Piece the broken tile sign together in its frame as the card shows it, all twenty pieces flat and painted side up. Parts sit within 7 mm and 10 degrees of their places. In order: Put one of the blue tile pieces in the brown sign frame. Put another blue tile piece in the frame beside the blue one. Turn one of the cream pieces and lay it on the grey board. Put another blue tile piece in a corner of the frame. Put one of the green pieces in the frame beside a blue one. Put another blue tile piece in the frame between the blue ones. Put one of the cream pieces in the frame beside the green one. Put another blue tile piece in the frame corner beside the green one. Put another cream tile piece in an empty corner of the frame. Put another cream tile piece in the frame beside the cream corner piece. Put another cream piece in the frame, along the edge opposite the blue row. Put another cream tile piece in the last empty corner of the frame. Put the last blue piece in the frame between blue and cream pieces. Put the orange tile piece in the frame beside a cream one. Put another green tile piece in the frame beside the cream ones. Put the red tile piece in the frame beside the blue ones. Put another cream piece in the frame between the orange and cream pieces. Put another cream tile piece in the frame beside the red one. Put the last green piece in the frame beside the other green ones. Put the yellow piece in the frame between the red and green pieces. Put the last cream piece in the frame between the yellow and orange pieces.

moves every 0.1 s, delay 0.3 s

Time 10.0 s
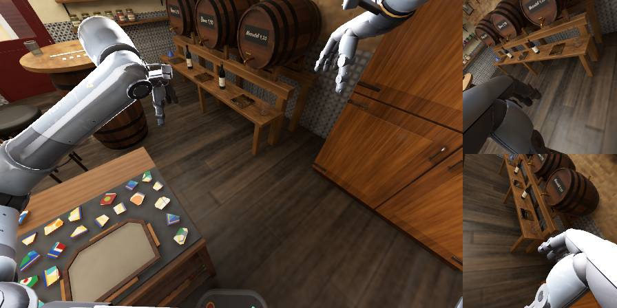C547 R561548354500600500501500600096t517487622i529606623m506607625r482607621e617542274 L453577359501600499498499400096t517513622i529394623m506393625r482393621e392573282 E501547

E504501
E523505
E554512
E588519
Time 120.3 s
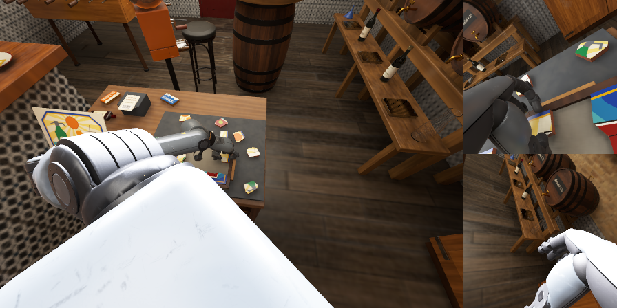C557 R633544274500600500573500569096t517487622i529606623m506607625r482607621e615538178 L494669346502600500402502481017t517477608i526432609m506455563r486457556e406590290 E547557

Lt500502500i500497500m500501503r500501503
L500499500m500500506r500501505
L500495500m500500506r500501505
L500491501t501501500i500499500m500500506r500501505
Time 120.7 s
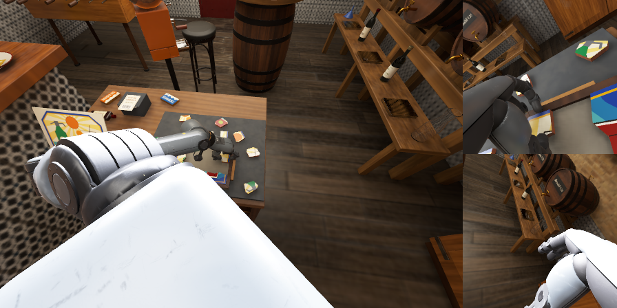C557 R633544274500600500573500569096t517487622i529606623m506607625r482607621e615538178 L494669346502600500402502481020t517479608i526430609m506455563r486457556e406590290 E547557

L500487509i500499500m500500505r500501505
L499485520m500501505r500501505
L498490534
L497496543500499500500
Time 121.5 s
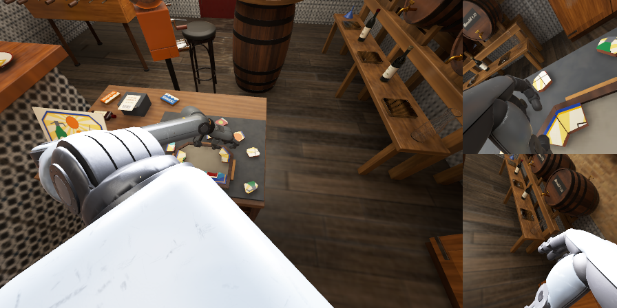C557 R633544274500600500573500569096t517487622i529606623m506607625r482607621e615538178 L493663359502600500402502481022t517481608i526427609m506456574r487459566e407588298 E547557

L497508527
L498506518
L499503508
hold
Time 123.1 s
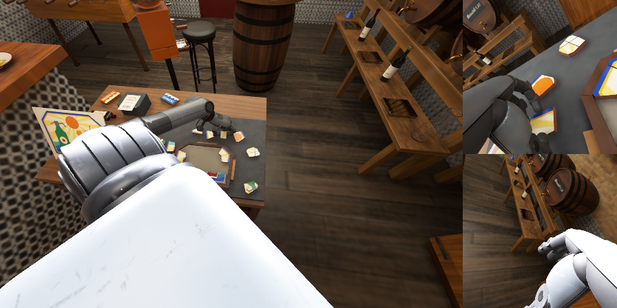C557 R633544274500600500573500569096t517487622i529606623m506607625r482607621e615538178 L491673382502600500402502481017t517477608i526431610m506456575r487459566e420593311 E547557

L500499500t501493498i500507498m500500497r500500497
L500494500m500500497r500500497
L499487499500499500500m500500497
L495482496500494500500t501494498m500500497r500500497
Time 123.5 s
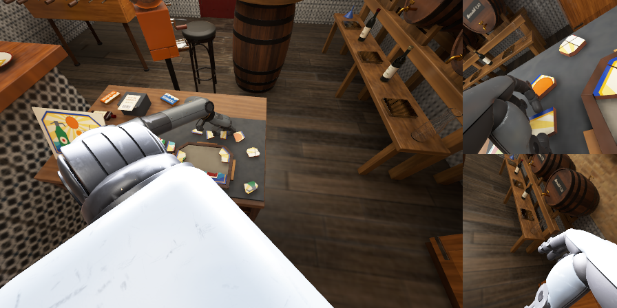C557 R633544274500600500573500569096t517487622i529606623m506607625r482607621e615538178 L491673382502600500402502481017t517478608i526431609m506456572r487459564e420593311 E547557

L490481492500487500500
L484485487500479499500m500500497r500500497
L480490484500473499500e479501462
L478495483500470499500e486512454
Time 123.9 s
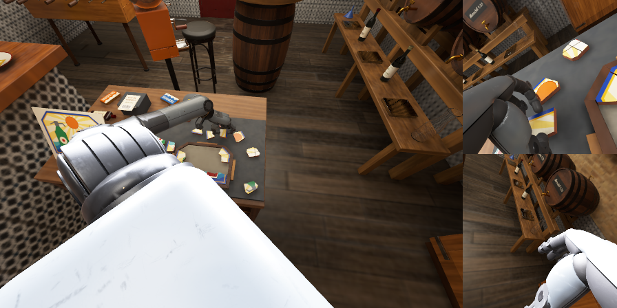C557 R633544274500600500573500569096t517487622i529606623m506607625r482607621e615538178 L490668381502600500403502477017t517477608i526431610m506456569r487459561e417591310 E547557

L477498484500470500500m500500497r500499498e495520449
L476501485500470500500
L476501485500469500500
L475501485500469500500m500499499r500499499
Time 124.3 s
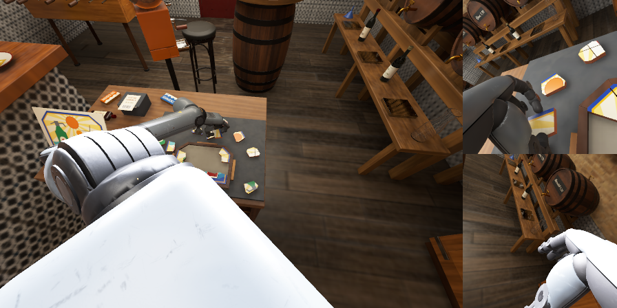C557 R633544274500600500573500569096t517487622i529606623m506607625r482607621e615538178 L482663376502600501418502443017t517477608i526431610m506456566r487459558e409591295 E547557

L476501485500470500500
L476501485500470500500
L476502484500470500500
L478504485500471501500e528515467
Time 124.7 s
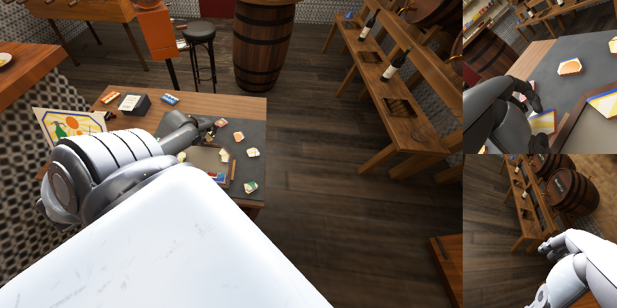C557 R633544274500600500573500569096t517487622i529606623m506607625r482607621e615538178 L472663369502600502451502413017t517477608i526431610m506456564r487458557e412602273 E547557

L481507487499475501500e517507479
L486507491499482500500e507502489
L491505494500488500500e502500494
L496503497
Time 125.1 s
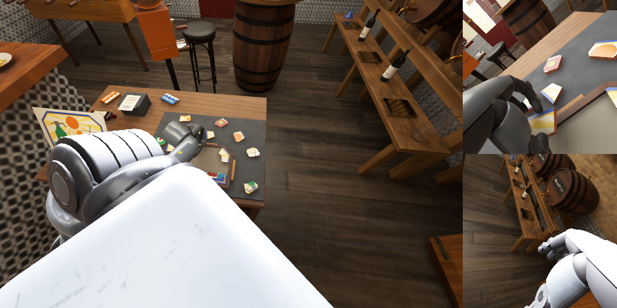C557 R633544274500600500573500569096t517487622i529606623m506607625r482607621e615538178 L461663362501600502493503400017t517477608i526431610m506455563r486458556e423609255 E547557

hold
hold
hold
L500502499500499500500e499499501
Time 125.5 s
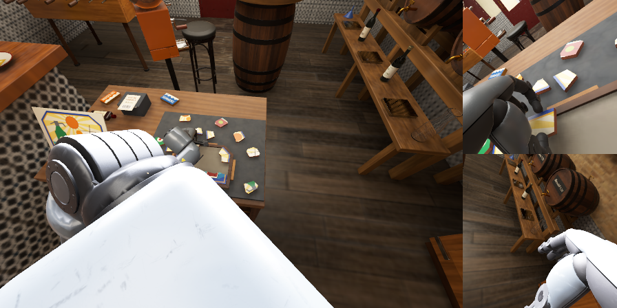C557 R633544274500600500573500569096t517487622i529606623m506607625r482607621e615538178 L457665359500600502512502401017t517477608i526431610m506455563r486458556e425609252 E547557

L500504498500498500500e498498501
L500506498e499499501
L500507500e500500501
L500507500e498500503
L500506500e496498504
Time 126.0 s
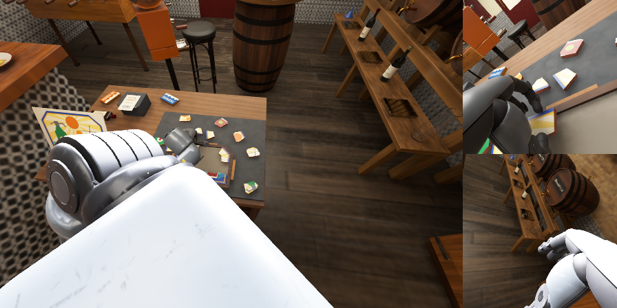C557 R633544274500600500573500569096t517487622i529606623m506607625r482607621e615538178 L457666359500600502514502401017t517477608i526431610m506455563r486458556e424609252 E547557

L500504500e497498503
L500502501t502496499i500506498e499499502
Lt501499499i500502499
L500500500t500501500i500499500
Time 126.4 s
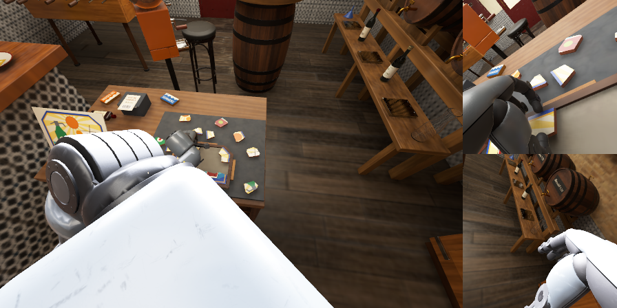C557 R633544274500600500573500569096t517487622i529606623m506607625r482607621e615538178 L457669359500600502514502401017t517477608i526431610m506455563r486458556e424608253 E547557

Li500498500
Lt499503500i500498500
Lt500501500i500497500m500501503r500501503
Lm500501507r500501505
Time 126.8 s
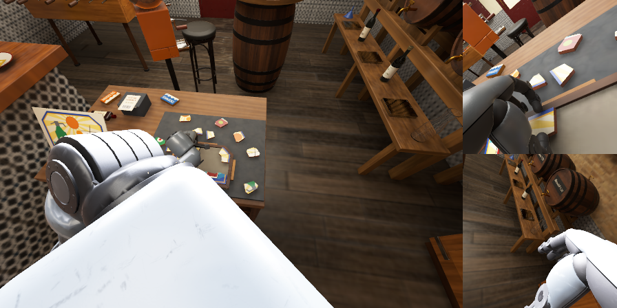C557 R633544274500600500573500569096t517487622i529606623m506607625r482607621e615538178 L457669359500600502514502401018t517477608i526431610m506455563r486458556e423608253 E547557

L500496500i500499499m500502507r500500506
L500491501t500501500i500499499m500500507r500501506
L500485510500502500500m500500505r500501505
L500484522500504500500i500499500m500499504r500501504
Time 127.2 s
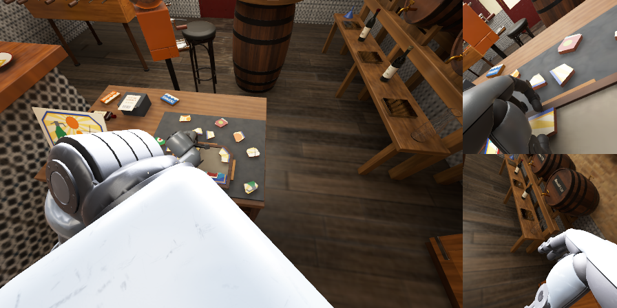C557 R633544274500600500573500569096t517487622i529606623m506607625r482607621e615538178 L457669359500600502514502401020t517479608i526428610m506456566r487458559e423608253 E547557

L500490536500507500500
L499498546499508500500
L499505548500508500500r500500501
L499509543501508500500
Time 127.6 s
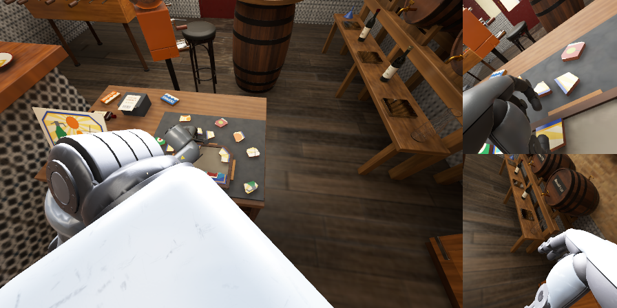C557 R633544274500600500573500569096t517487622i529606623m506607625r482607621e615538179 L457664364500600503511503401022t517480608i526427609m506457574r487460565e421608258 E547557

L499509530500506500500
L499505518500504500500
L500502508
L500501502501500500500
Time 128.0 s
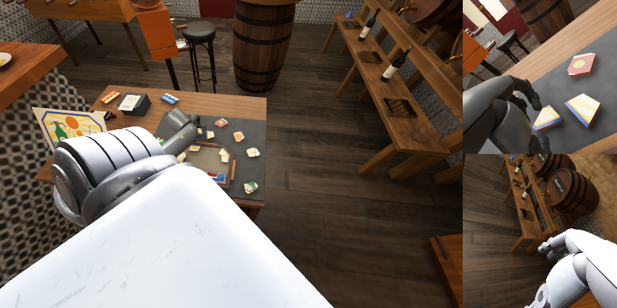C558 R633544274500600500573500569096t517487622i529606623m506607625r482607621e615538178 L457666383501600502499502400022t517480608i526427609m506456575r487459567e419608276 E547557

hold
hold
L500507500
L499514499
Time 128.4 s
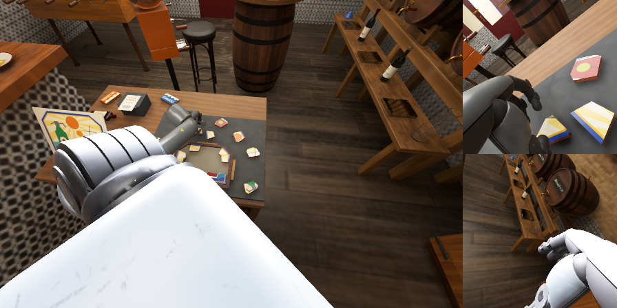C557 R633544274500600500573500569096t517487622i529606623m506607625r482607621e615538178 L457668388501600502495502400022t517480608i526427609m506456575r487459567e420608281 E547557

L499514499
L500510500t501497500i500503500
Lt501495500i500505500
L500501500t500495500
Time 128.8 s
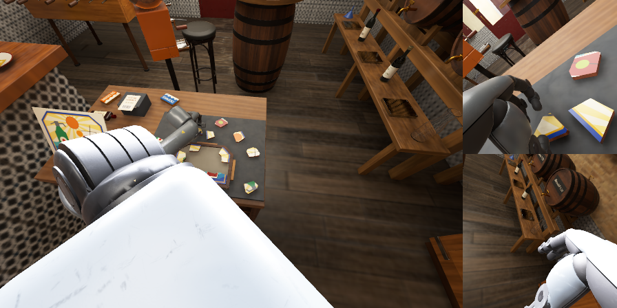C557 R633544274500600500573500569096t517487622i529606623m506607625r482607621e615538178 L457671388501600502496502400022t517480608i526427609m506456575r487459567e421609281 E547557

Li500505500
Lt500501499i500502499
Lt501498499i500504498m500500498r500500498
Lm500500497r500500497
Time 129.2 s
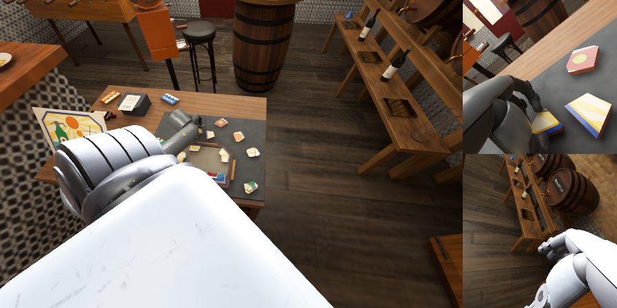C557 R633544274500600500573500569096t517487622i529606623m506607625r482607621e615538178 L457673388501600502495502400018t517477608i526430609m506456575r487459567e422610281 E547557

Lt501494499i500505498
L500499500i500506498m500500497r500500497
L500494500t500493498i499507498m500500497r500500497
L500487499500501500500m500500497
L500482497500507500500t501493498m500500497r500500497
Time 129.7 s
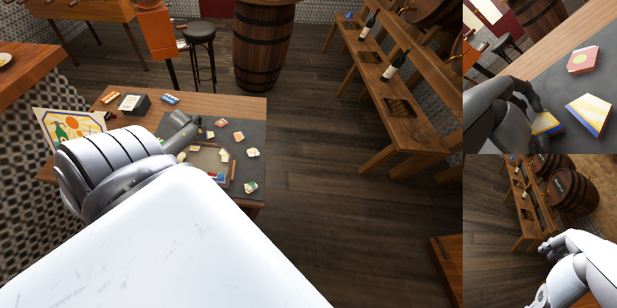C557 R633544274500600500573500569096t517487622i529606623m506607625r482607621e615538178 L457673388501600502496502400018t517478608i526431609m506456572r487459564e422609281 E547557

L499481493500514501500
L498484489500522501500m500500497r500500497e467467504
L498490486499528500500
L498496485499531499500
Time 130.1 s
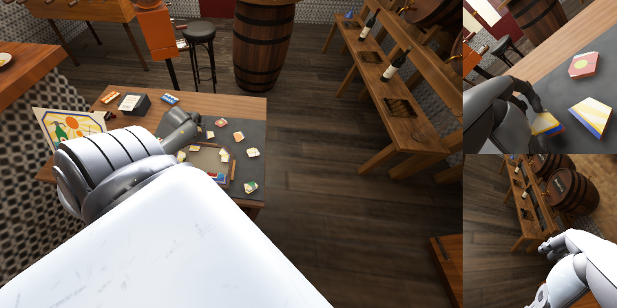C557 R633544274500600500573500569096t517487622i529606623m506607625r482607621e615538178 L456669387501600502491502400018t517478608i526431609m506456569r487459561e419607281 E547557

L497499485499531499500m500500497r500499498
L497501485500531500500
L497501485500530500500e487447530
L496501486499529500500m500499499r500498499e495467520
